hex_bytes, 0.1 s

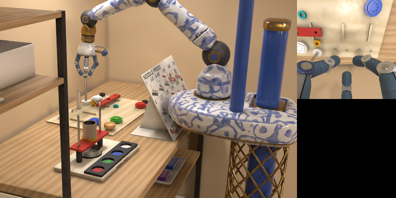R -271 516 1919, -9 99 5, -80 -4 -60, 26, tips 0 -21 147, 18 11 146, -18 11 147. Base. Camera 725, 1 31 95, 100 -3 0

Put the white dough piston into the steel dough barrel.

70476985E7FA7D57FBD11800800800800800800800800800800800800
